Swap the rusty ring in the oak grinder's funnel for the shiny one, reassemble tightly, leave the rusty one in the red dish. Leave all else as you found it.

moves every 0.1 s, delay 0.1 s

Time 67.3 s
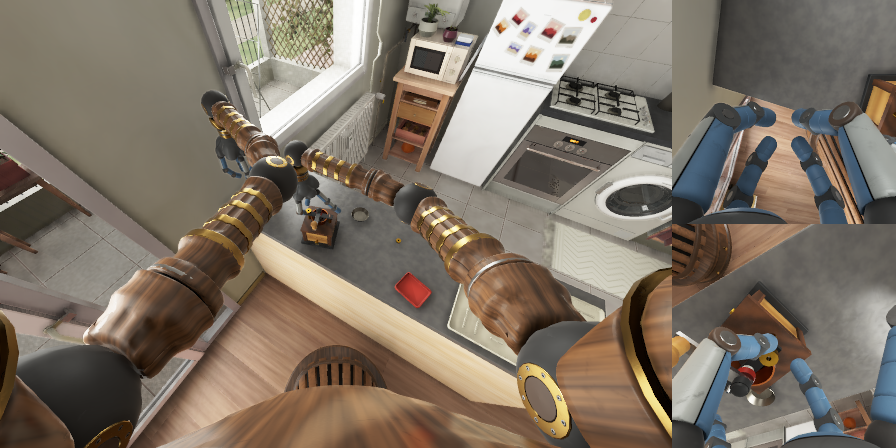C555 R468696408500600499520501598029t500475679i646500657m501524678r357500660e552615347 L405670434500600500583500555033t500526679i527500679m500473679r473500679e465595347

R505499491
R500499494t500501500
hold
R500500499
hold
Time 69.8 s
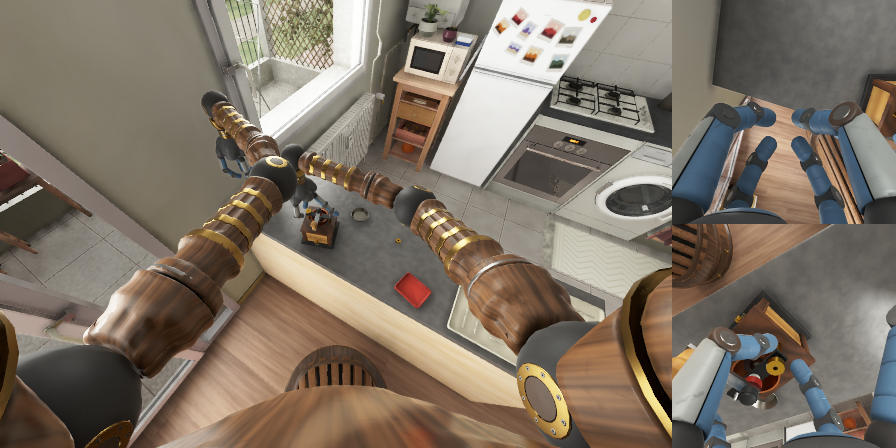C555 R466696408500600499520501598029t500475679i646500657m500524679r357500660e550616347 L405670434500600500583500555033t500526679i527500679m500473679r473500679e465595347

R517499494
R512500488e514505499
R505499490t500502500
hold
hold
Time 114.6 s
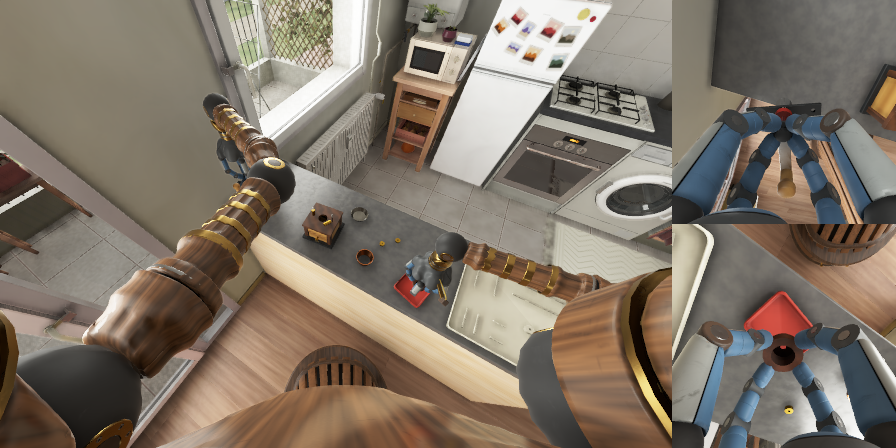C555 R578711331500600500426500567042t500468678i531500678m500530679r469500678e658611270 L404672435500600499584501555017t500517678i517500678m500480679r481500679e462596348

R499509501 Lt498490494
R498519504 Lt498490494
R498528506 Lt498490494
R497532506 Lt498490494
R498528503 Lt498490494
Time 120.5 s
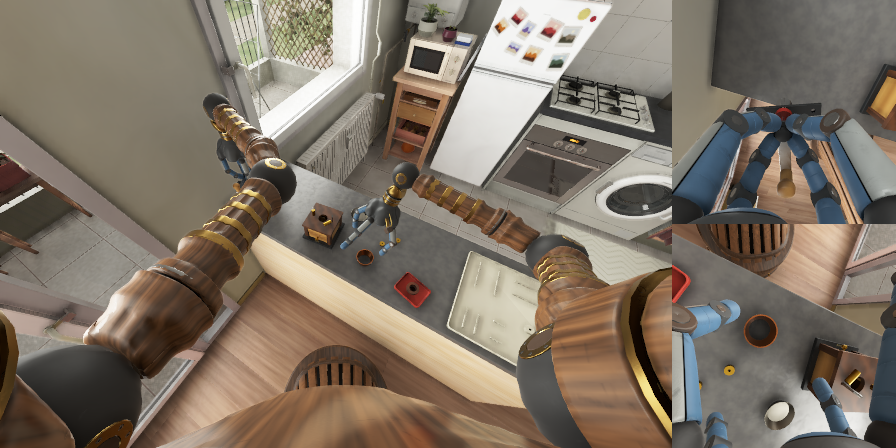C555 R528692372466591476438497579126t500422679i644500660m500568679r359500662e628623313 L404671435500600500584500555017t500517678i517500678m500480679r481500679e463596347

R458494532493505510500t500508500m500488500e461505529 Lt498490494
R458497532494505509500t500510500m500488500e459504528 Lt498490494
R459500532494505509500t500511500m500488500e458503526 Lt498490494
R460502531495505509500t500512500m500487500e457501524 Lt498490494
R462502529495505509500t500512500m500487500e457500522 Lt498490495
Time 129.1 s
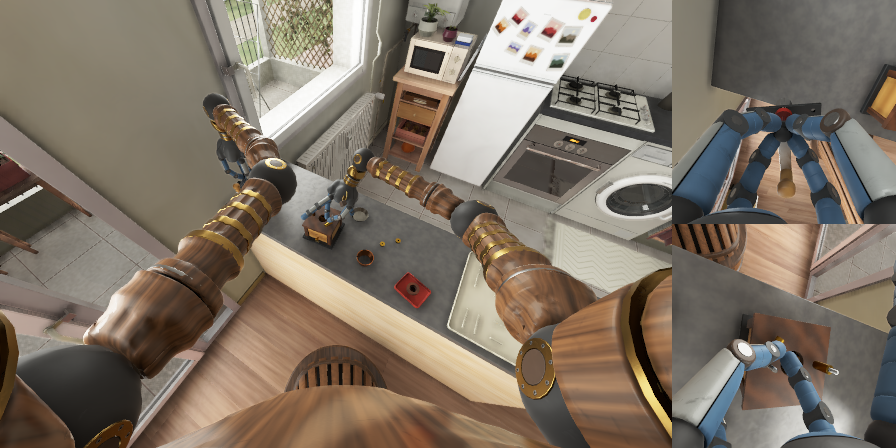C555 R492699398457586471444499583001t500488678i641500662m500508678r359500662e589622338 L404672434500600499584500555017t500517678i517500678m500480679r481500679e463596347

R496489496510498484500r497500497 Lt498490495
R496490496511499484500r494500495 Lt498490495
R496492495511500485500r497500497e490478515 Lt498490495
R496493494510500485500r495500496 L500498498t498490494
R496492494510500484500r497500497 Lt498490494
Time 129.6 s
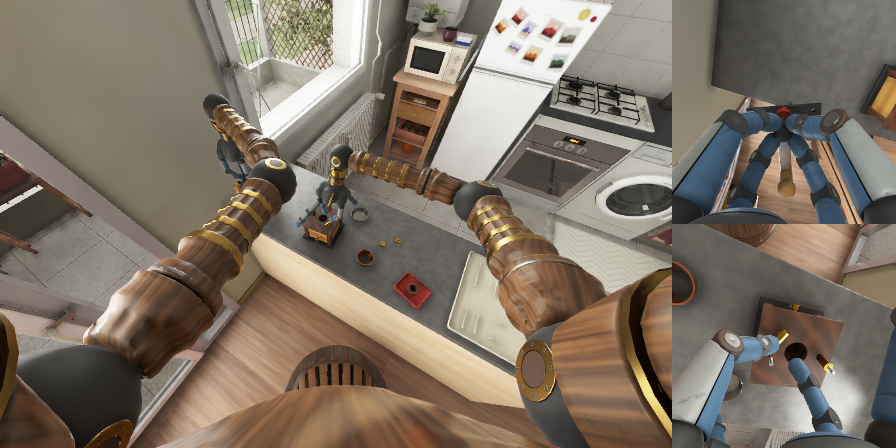C555 R491695397485598490442500582024t500479679i646500658m500522679r357500661e588612345 L404672434500600499584500555017t500517678i517500678m500480679r481500679e463596347

R496493494511500484500 Lt498490494
R496493495511500485500 Lt498490495
R496493495510500485500r499500499 Lt498490495
R497495496507500489500 Lt498490495
Lt498490494
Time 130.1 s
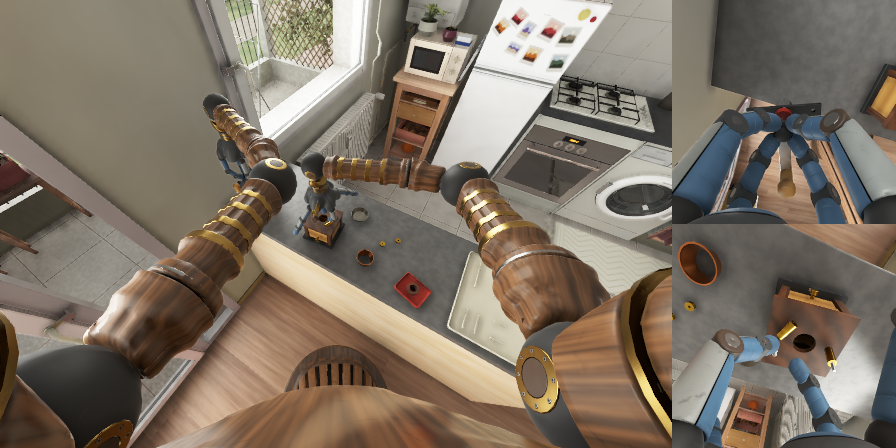C555 R490691396515598510443500582024t500478679i646500657m500522679r354500658e576602352 L405672434500600499584500555017t500517678i517500678m500480679r481500679e464597347

R501499498501500499500 Lt498490494
Lt498490494
Lt498490494
Rt500494502m500506502 Lt498490494
Rt500471508m500528508 Lt498490495
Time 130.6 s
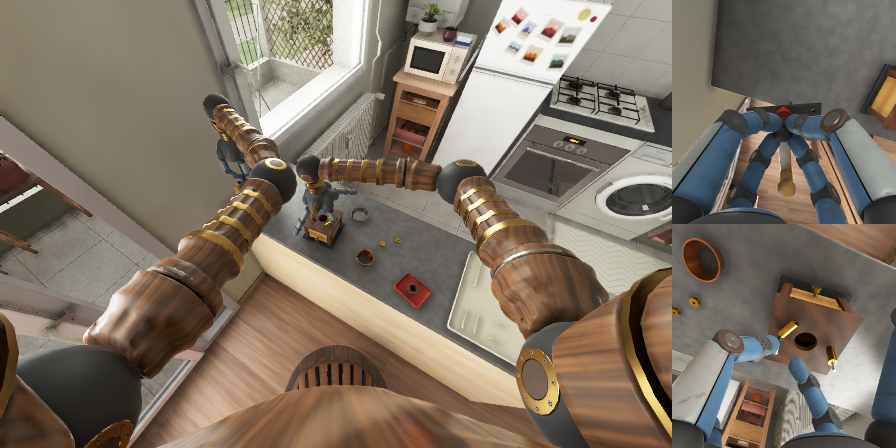C555 R490691396516598511443500582024t500478679i646500657m500522679r354500658e576602352 L404672434500600499584500555017t500517678i517500678m500480679r481500679e463596347

Rt500447507m500559507 Lt498490495
Rt500430499m500574499 Lt498490495
Rt500443493m500561492 Lt498490494
Rt500464492m500535492 Lt498490494
Rt500484495 Lt498490494
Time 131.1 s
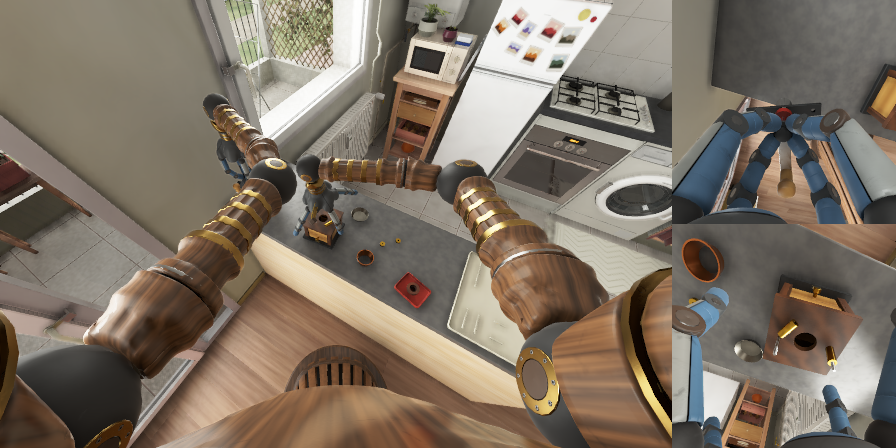C555 R490691396515598511443500582183t500399682i646500657m500601682r354500658e576602352 L404672434500600499584500555017t500517678i517500678m500480679r481500679e463596347

Rt500494498 Lt498490494
Lt498490494
Rt500517500m500495499 Lt498490495
Rt500517500m500489499 Lt498490495
Rt500512500m500489500 Lt498490495
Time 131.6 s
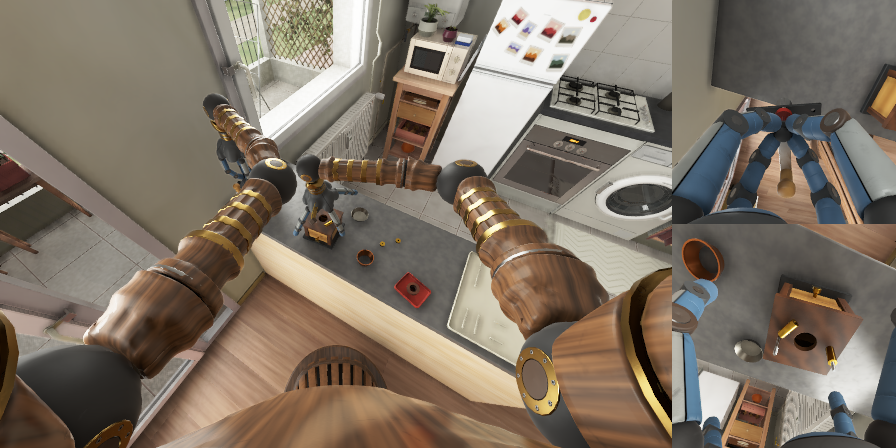C555 R490691396515598511443500582187t500399679i646500657m500605679r354500658e576602352 L404672434500600499584500555017t500517678i517500678m500480679r481500679e463596347

Rt500505500m500489500 Lt498490494i483495491
Rt500503500m500488500 Lt498490494
Rt500504500m500488500 Lt498490494
Rt500506500m500488500 Lt498490494
Rt500507500m500488500 Lt498490495
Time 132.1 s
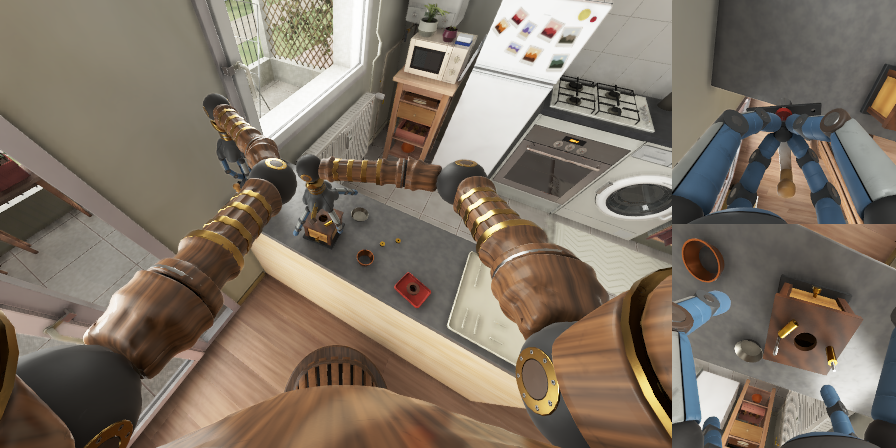C555 R490691396515598511443500582155t500410679i646500657m500585679r354500658e576602352 L404672434500600499584500555017t500517678i518499678m500480679r481500679e463596347

Rt500508500m500488500 Lt498490495
Rt500507500m500488500 Lt498490495
Rt500507500m500488500 Lt498490494
Rt500508500m500488500 Lt498490494
Rt500508500m500488500 Lt498490494
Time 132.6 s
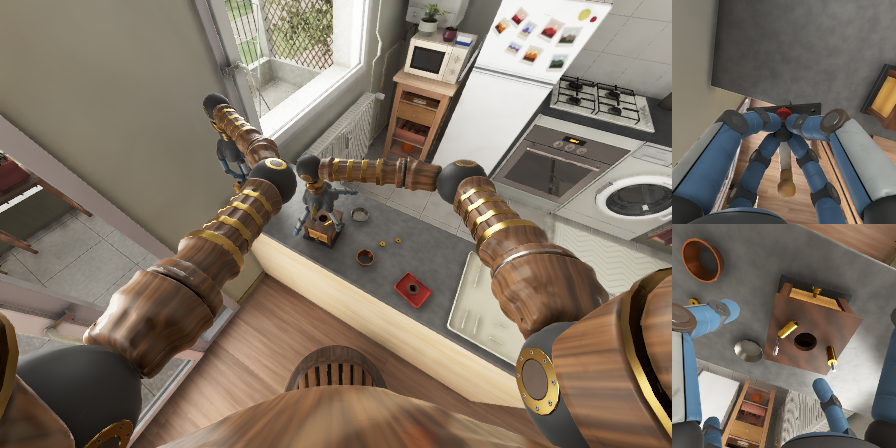C555 R490691396515598511443500582128t500421679i646500657m500568679r354500658e576602352 L404672434500600499584500555017t500517678i518499678m500480679r481500679e463596347

Rt500508500m500488500 Lt498490494
Rt500509500m500488500 Lt498490494
Rt500511500m500488500 Lt498490494
Rt500512500m500488497 Lt498490494
Rt500512499m500488492 Lt498490495
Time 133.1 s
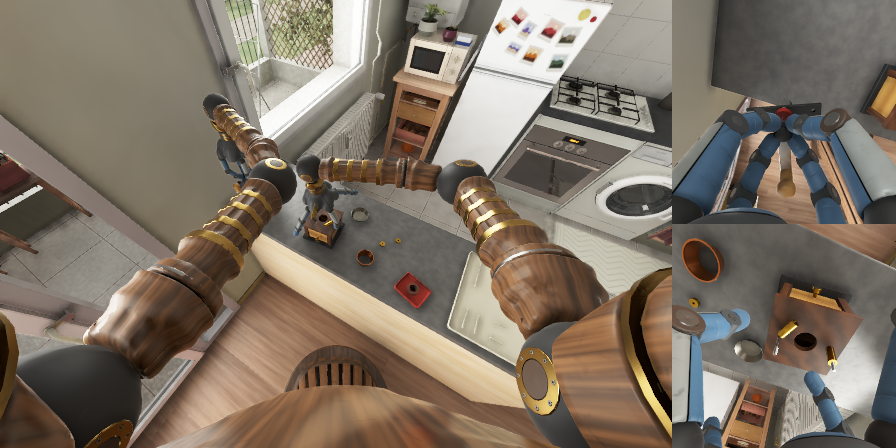C555 R490691396515598511443500582095t500436679i646500657m500551679r354500658e576602352 L404672434500600499584500555017t500517678i518499678m500480679r481500679e463596347

Rt500513500m500489490 Lt498490495
Rt500512500m500489487 Lt498490495
Rt500512495m500488491 Lt498490494i483496490
Rt500512489m500489495 Lt498490494
Rt500511487m500490498 Lt498490494
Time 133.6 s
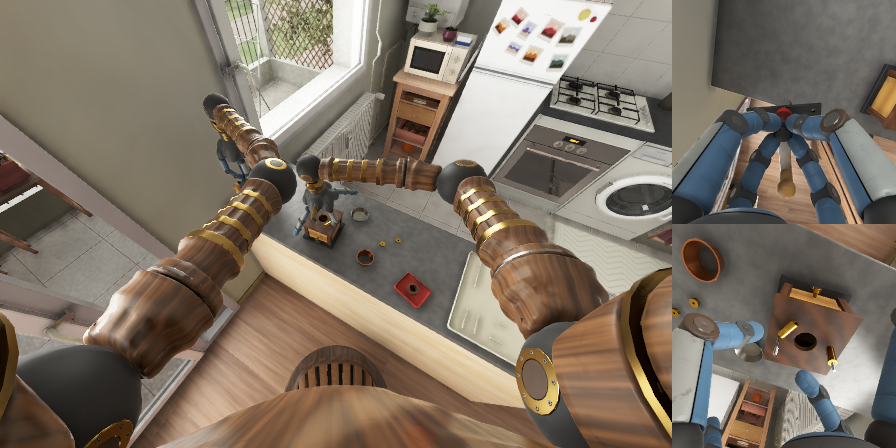C555 R490691396515598511443500582056t500456676i646500657m500532664r354500658e576602352 L404672434500600499584500555017t500517678i517499678m500480679r481500679e463596347

Rt500511489m500494499 Lt498490494i483496491
Rt500510494m500495500 Lt498490494
Rt500508497 Lt498490495
Rt500505499 Lt498490495
Rt500504500 Lt498490494
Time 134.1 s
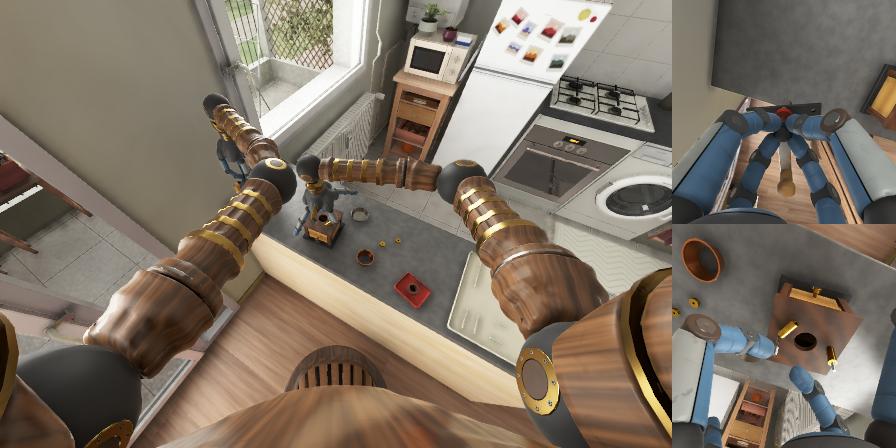C555 R490691396515598511443500582030t500473662i646500657m500522663r354500658e576602352 L404672434500600499584500555017t500517678i518500678m500480679r481500679e463596347

Rt500504501 Lt498490494
Rt500501500 Lt498490494
Rt500503498i498500502m500494497r502500502 Lt498490494
Rt500502500i500501500m500499500r499500500 Lt498490494
Rt500503499i499500501m500497498r501500501 Lt498490494
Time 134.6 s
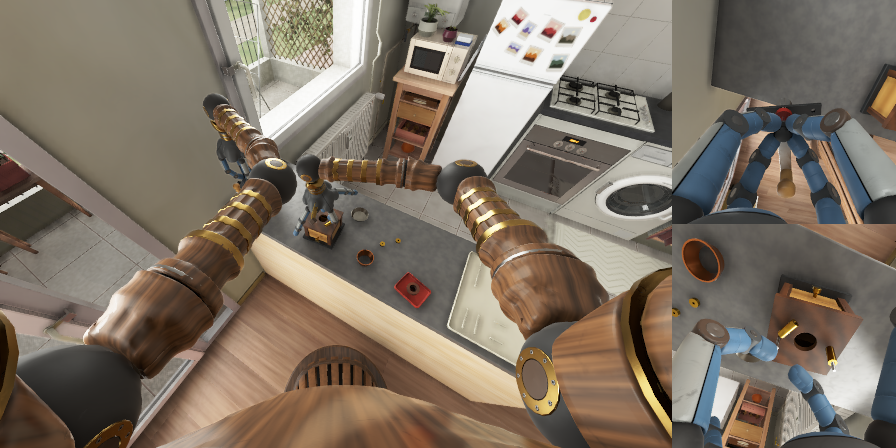C555 R490691396515598511443500582022t500477662i645500658m500519662r354500658e576602352 L404672434500600499584500555017t500517678i518500678m500480679r481500679e463596347

Rt500501501i501500499m500503501r500500499 Lt498490495
Lt498490495
Rr496500496 Lt498490494
Rm500501501r495500496 Lt498490494
Lt498490494
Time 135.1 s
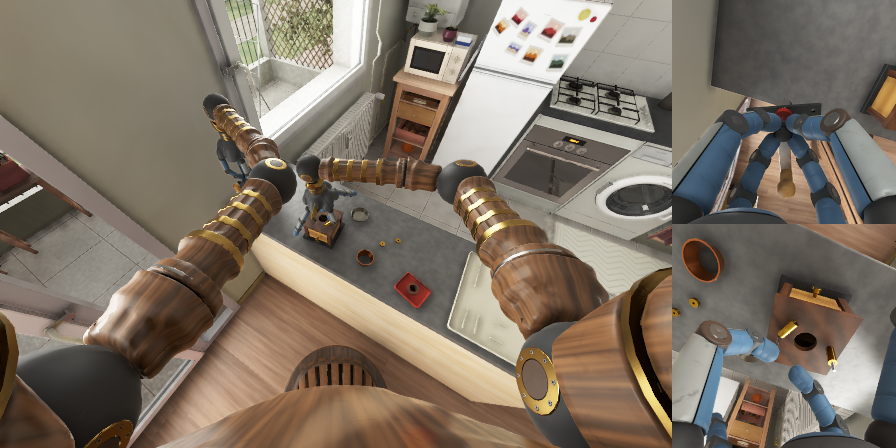C555 R490691396515598511443500582024t500478663i646500657m500522662r358500661e576602352 L404672434500600499584500555017t500517678i518500678m500480679r481500679e463596347

Lt498490494
R501500499r499500499 Lt498490494
Lt498490495
Lt498490495
Lt498490495
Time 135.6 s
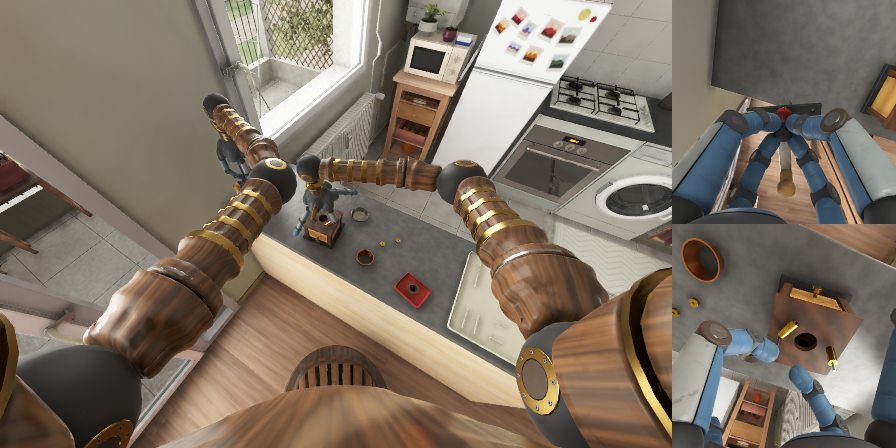C555 R490691396515598511443500582024t500478663i646500657m500522663r354500658e576602352 L404672434500600499584500555017t500517678i518500678m500480679r481500679e463596347

Lt498490494
R501501499 Lt498490494i483496490
R501508499500499500500 Lt498490494
R502517499e494506499 Lt498490494
R502523499500499500500 Lt498490495
R501525500500499500500 Lt498490495
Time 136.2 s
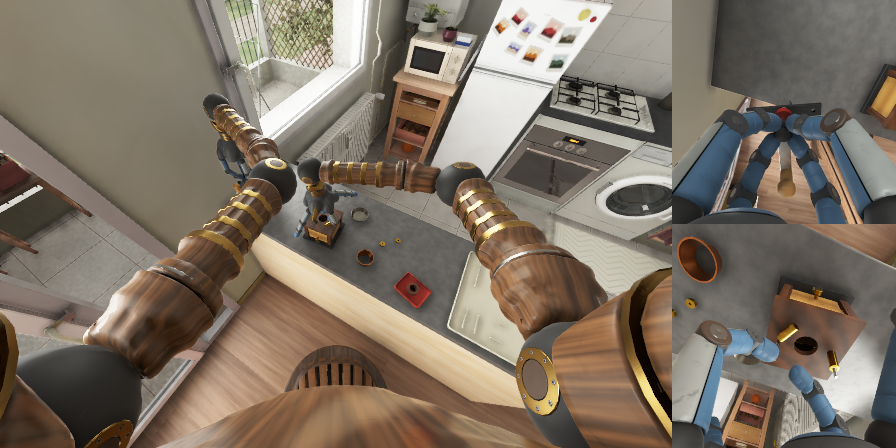C555 R491695396516598511442500581024t500478663i646500657m500522663r354500658e575603352 L404672434500600500584500555017t500517678i517500678m500480679r481500679e463596347

R501525500 Lt498490495
R501523499 Lt498490494
R501517498 Lt498490494
R500511498 Lt498490494
R500506499e495501500 Lt498490495
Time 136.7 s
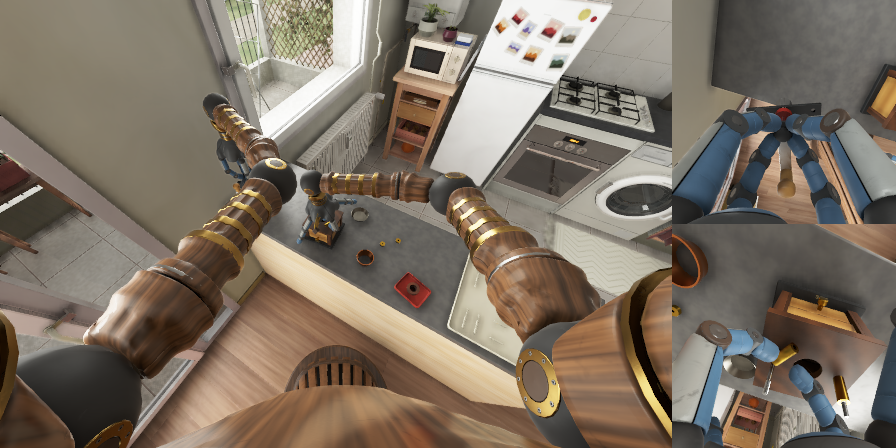C555 R491708396516598511441501581024t500478663i646500657m500522663r354500658e573610349 L404672434500600500584500555017t500517678i517500678m500480679r481500679e464596347

R501504499 Lt498490495
R501502499 Lt498490495
R500502499 Lt498490494
Lt498490494i483496491
Lt498490494
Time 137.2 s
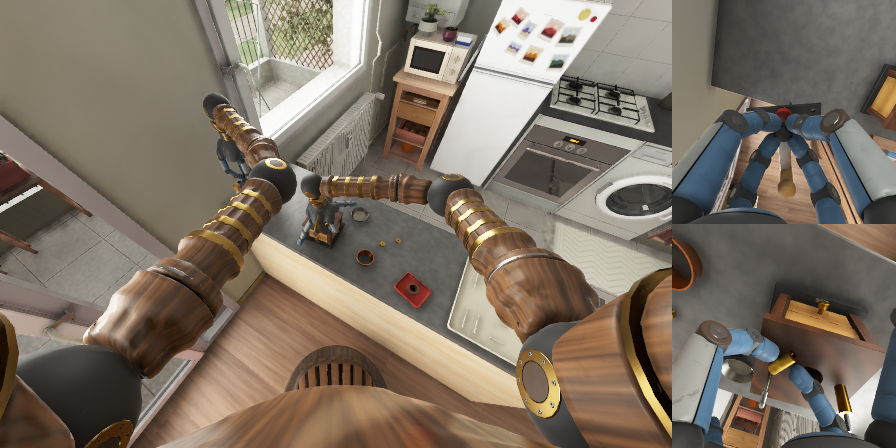C555 R491711397516598511441500581024t500479663i646500657m500522663r354500658e572610349 L404672434500600499584500555017t500517678i517500678m500480679r481500679e463596347

R501499498 Lt498490494
Lt498490494
Lt498490494
R501500498 Lt498490494
R501501498 Lt498490494
Lt498490494
Lt498490495
Lt498490495
Rm500499500 Lt498490495
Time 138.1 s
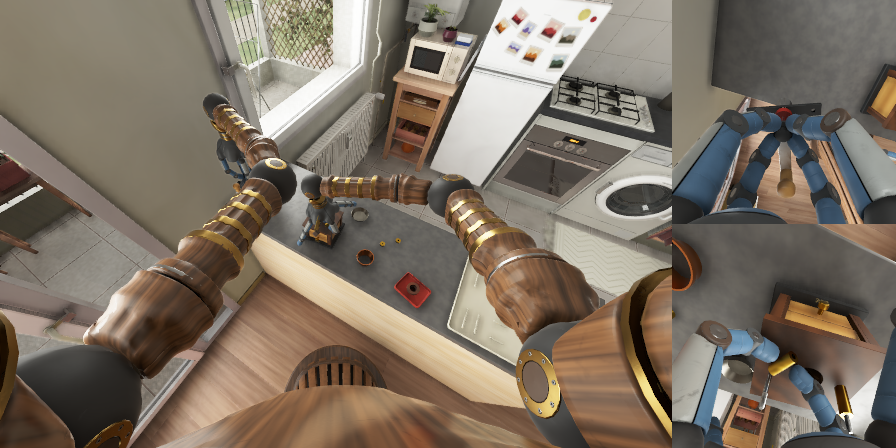C555 R491711397515598511441500581024t500479663i646500657m500522663r354500658e572610349 L405672434500600500584500555017t500517678i518500678m500480679r481500679e463596347

Rt500502500m500497500 Lt498490494
Rt500505500m500495500 Lt498490494
Lt498490494
Rt500504500m500495500 Lt498490494
Rt500505500m500495500 Lt498490494i483496490
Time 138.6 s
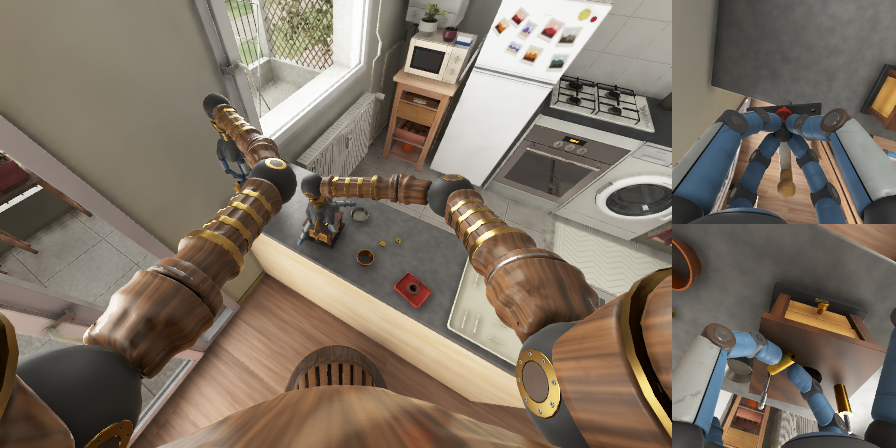C555 R491711397515598511441500581017t500483663i646500657m500520663r354500658e572610349 L405672434500600499584500555017t500517678i518500678m500480679r481500679e464596347

Rm500495500 Lt498490495
Rt500505500m500494499 Lt498490495
Rt500505500 Lt498490495
Rt500501499i499500501m501496497r501500501 Lt498490494
Rt500501497i493500506m501493495r505500504 Lt498490494
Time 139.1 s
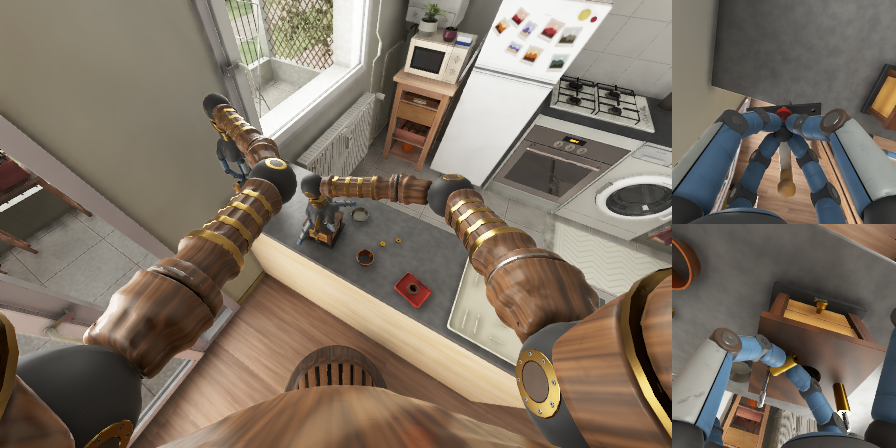C555 R491711397515598511441500581010t500489663i646500657m499518664r354500658e572610349 L405672434500600500584500555017t500517678i517500678m500480679r481500679e464596347

Rr507500506 Lt498490494
Rt500503498i492500506r508500506 Lt498490495
Ri492500506m500495498r508500506 Lt498490495
Rt500503499i492500506r508500506 Lt498490495
Ri492500505r508500505 Lt498490494
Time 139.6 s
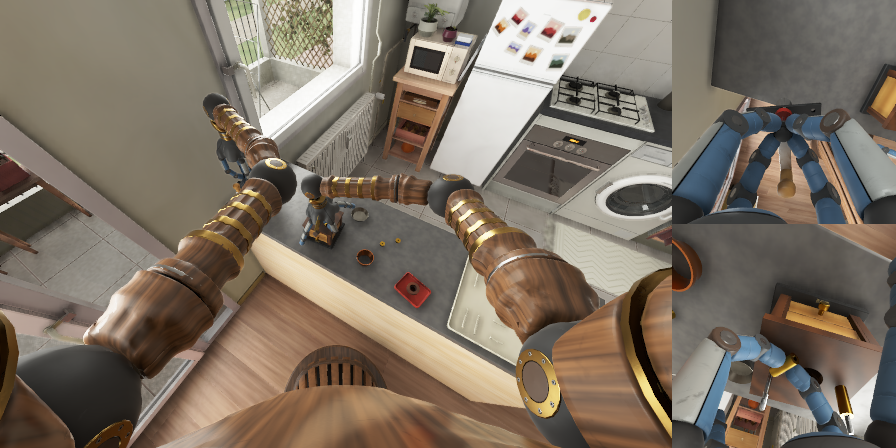C555 R491711396515598511441500581009t500488662i636500666m500517662r364500666e572610349 L404672434500600499584500555017t500517678i517500678m500480679r481500679e463596347

Ri492500505r508500505 Lt498490494
R501497499t500503498i492500505r508500505 Lt498490494
R500494499i492500504r508500504 Lt498490494
R500491499 Lt498490495
R500491498 Lt498490495
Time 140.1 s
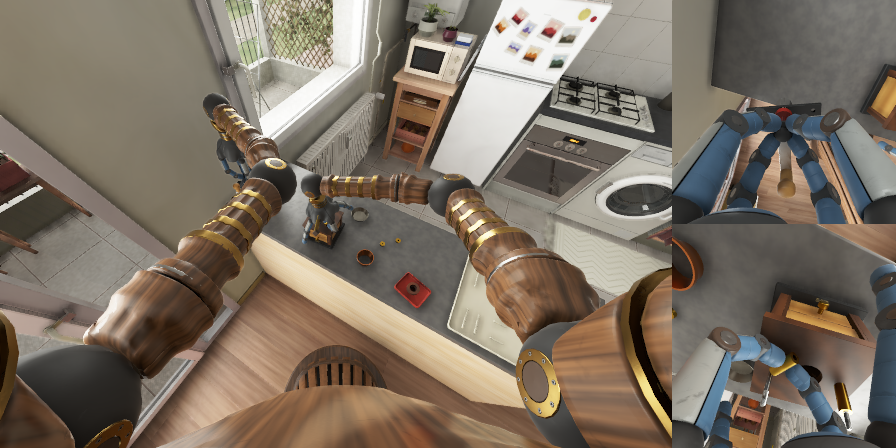C555 R491710396515598511441500581009t500488663i623500673m500517663r377500673e572610349 L404672434500600499584500555017t500517678i517499678m500480679r481500679e463596347

R500494498 Lt498490495
Lt498490494i483496491
Lt498490494
Lt498490494
R500498498500500501500 Lt498490494
R499491498498504505500 Lt498490494
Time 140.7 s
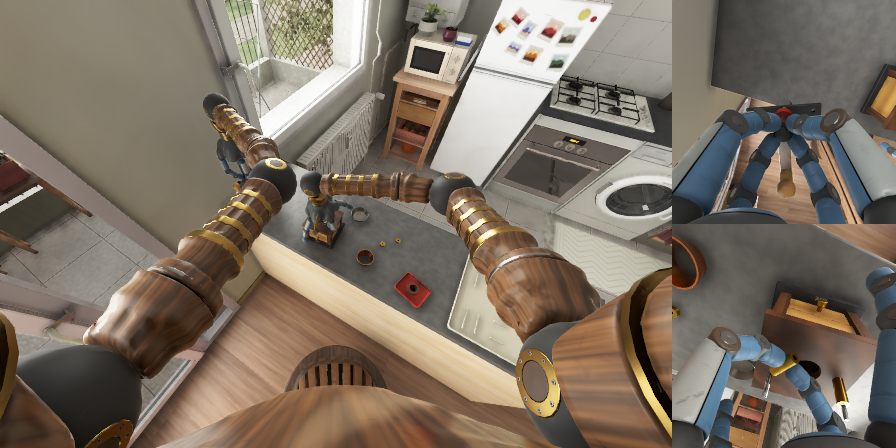C555 R491708396515598511441500581009t500488663i621500674m500517663r379500674e573609350 L405672434500600499584500555017t500517678i518500678m500480679r481500679e463596347

R499483497495508510500 Lt498490494
R500479497493510512500e520501495 Lt498490494
R502479497493510513500e521502494 Lt498490494
R504479497494510513500e524506491 Lt498490494
R507480497494510513500e525509489 Lt498490495
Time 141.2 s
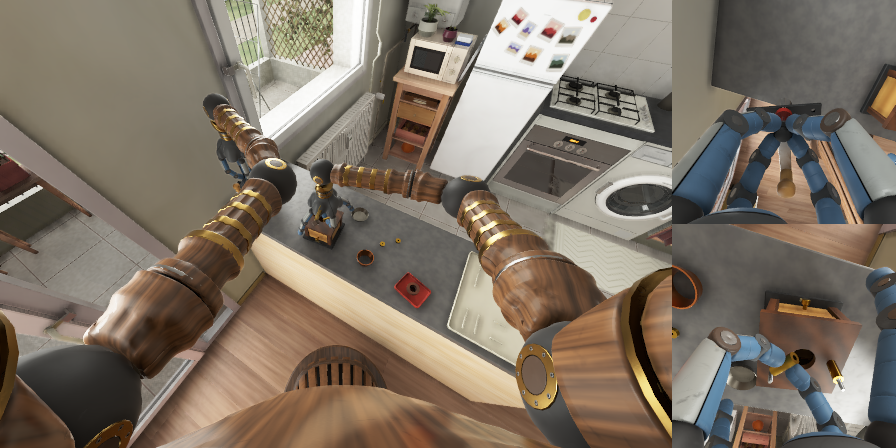C555 R490700395499600501453499588009t500488663i621500674m500517663r379500674e582610347 L404672434500600499584500555017t500517678i518500678m500480679r481500679e463597347

R508483497493511513500e524511487 Lt498490495
R508487498493511514500e523513485 Lt498490495
R508492499496510514500 Lt498490494
R508494499499509515500 Lt498490494
R507496499500509515500 Lt498490494
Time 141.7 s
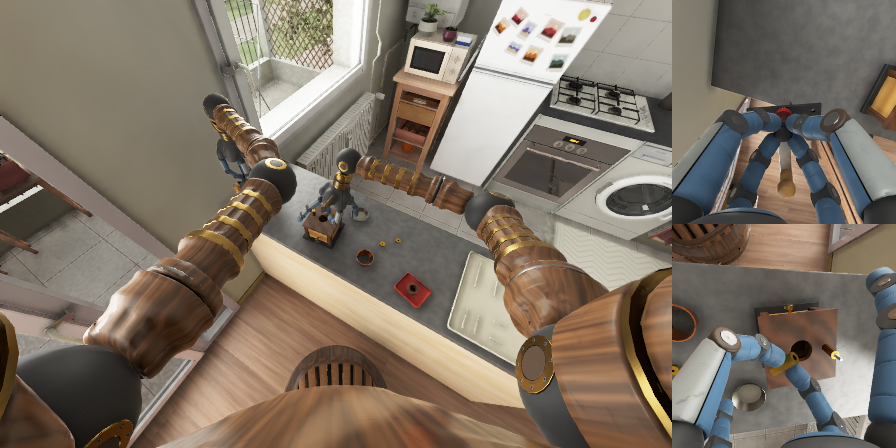C555 R493692394473596493472499596009t500488663i621500674m500517663r379500674e597617339 L404672434500600499584500555017t500517678i518500678m500480679r481500679e463597347

R507498500500510515500t500504497m499496498r500500501 Lt498490494
R506499501499510515500 Lt498490494
R506499500499510515500 Lt498490494i483496490
R506500500500510515500e511524470 Lt498490495
R506500501500510515500e509524469 Lt498490495
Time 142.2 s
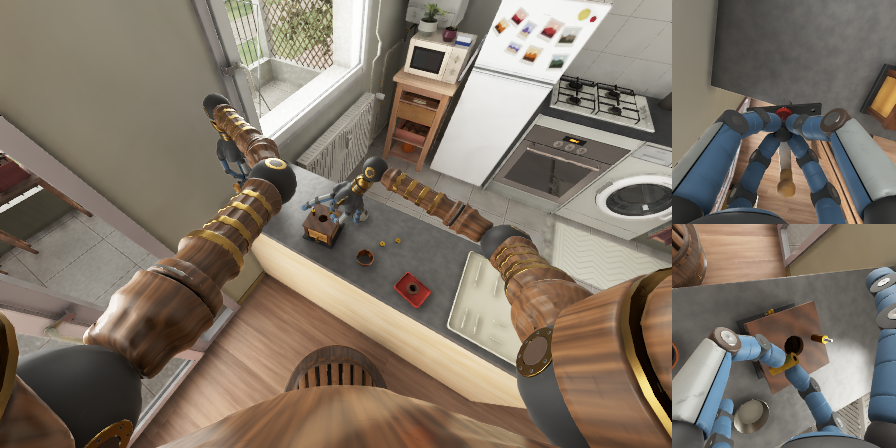C555 R496691395444583501494495600009t500488662i621500674m499517663r378500675e610634319 L404672434500600499584500555017t500517678i517500678m500480679r481500679e463596347

R505500501500510515500e504525469 Lt498490495
R505501500500510515500 Lt498490494
R505501500500510515500 Lt498490494
R504501500500510515500 Lt498490494
R503501501500510515500 Lt498490495
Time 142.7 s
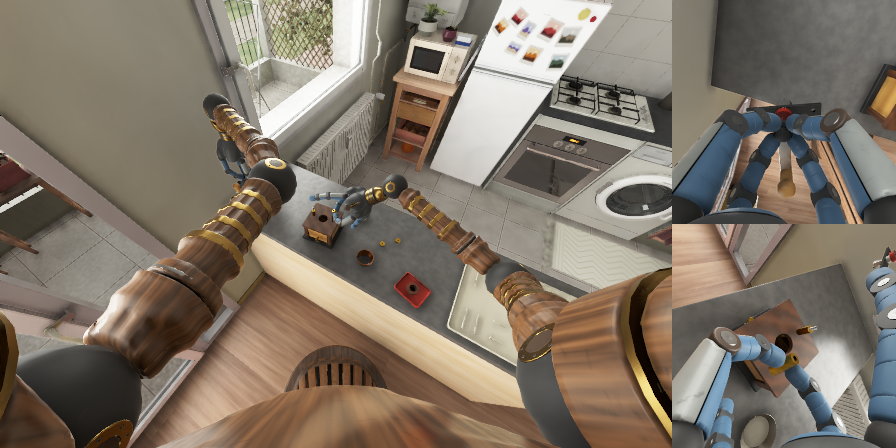C555 R498691397426566512512496599009t500488662i621500674m499517663r379500675e611645303 L404672434500600499584500555017t500517678i517499678m500480679r481500679e463596347

R502501501500510515500m501495497 Lt498490495
R499502501502510514500e483523470 Lt498490495
R496503501504510513500 Lt498490494
R494503502505511513500 Lt498490494
R492503502505510513500 Lt498490494
